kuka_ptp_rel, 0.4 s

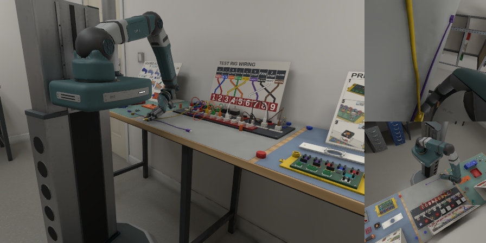R joints -96 65 86 92 113, 2 327 10, -49 -66 -57, 80 -60 0, 13, tips 14 27 124, 15 67 125, 6 43 74. Torso joints 642. Base. Camera 672 -496 297, -48 83 -27, 86 51 3

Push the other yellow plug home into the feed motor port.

PTP_REL {A1 -0.01, A2 0.03, A3 -0.06, A4 0.03, A5 0.01}
GRIP(0.0)
SET_thumb({thumb_x -0.1, thumb_y 5.6, thumb_z 0.2})
SET_index({index_x 0.6, index_y -7.8, index_z 0.4})
